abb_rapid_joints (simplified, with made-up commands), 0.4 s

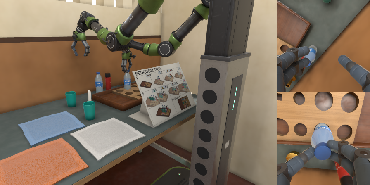R joints -21 35 69 -39 -105 -93, 648 -69 172, -1 3 -100, -24 97 3, 20, tips 0 -22 145, 12 14 146, -12 14 146. L joints -1 46 73 -22 -85 -150, 760 245 316, 0 0 -100, 83 56 0, 51, tips 0 35 145, 12 -33 146, -12 -33 146. Torso joints 697. Base. Camera -427 836 448, 69 -66 -31, -69 -72 0
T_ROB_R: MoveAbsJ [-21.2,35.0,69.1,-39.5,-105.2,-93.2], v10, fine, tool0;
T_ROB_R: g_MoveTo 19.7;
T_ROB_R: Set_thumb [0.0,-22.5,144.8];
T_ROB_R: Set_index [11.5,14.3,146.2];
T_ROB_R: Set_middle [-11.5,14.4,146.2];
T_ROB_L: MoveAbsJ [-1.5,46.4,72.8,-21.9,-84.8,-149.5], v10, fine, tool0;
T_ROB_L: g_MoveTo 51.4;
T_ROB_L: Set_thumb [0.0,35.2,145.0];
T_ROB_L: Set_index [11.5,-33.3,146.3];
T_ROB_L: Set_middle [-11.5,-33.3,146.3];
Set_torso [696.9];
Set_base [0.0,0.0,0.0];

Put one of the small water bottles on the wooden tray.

T_ROB_R: g_MoveTo 27.7;
T_ROB_R: Set_thumb [0.0,-27.4,145.1];
T_ROB_R: Set_index [11.5,19.0,146.6];
T_ROB_R: Set_middle [-11.5,19.1,146.5];
T_ROB_L: g_MoveTo 51.9;
T_ROB_L: Set_thumb [0.0,35.5,145.1];
T_ROB_L: Set_index [11.5,-33.7,146.3];
T_ROB_L: Set_middle [-11.5,-33.7,146.3];
